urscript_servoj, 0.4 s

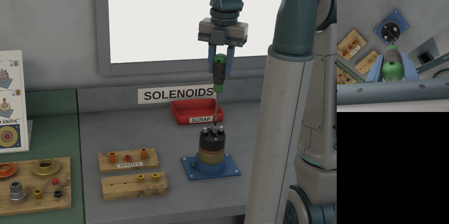R joints -10 6 7 96 -1 78 44, 473 120 310, 0 0 -100, -45 -89 0, 31. Torso joints 496. Base. Camera -546 326 730, 88 -7 -47, -6 -100 3
servoj([-0.1712, 0.1124, 0.1248, 1.6696, -0.0164, 1.3602, 0.7659])
rq_move(182)
set_torso([0.496])
set_base([0.000, 0.000, 0.0000])

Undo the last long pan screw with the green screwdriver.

servoj([-0.2096, 0.0810, 0.0819, 1.7136, -0.0076, 1.3491, 1.5272])
rq_move(205)
set_base([0.000, 0.000, 0.0005])
